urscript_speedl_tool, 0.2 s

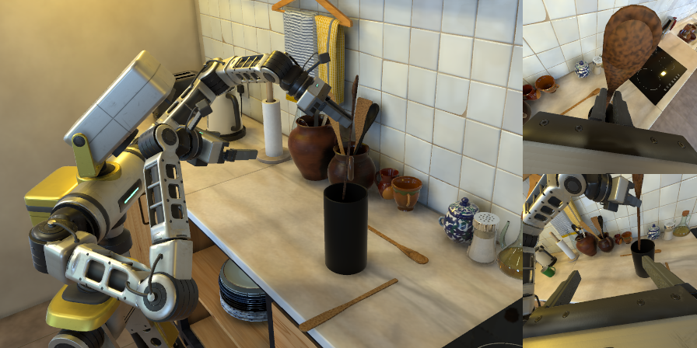R -97 456 1080, 62 37 70, 71 12 -69, 110. L 170 457 1186, 76 61 -23, -29 0 -96, 13. Camera 863, -3 44 90, 100 7 0

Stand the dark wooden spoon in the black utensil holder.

speedl(in_tool([0.000, 0.000, 0.000, 0.00, 0.00, 0.00]), a=5) # right
rq_move(0) # right
speedl(in_tool([-0.177, -0.005, 0.141, -0.01, -0.10, 0.02]), a=5) # left
rq_move(255) # left
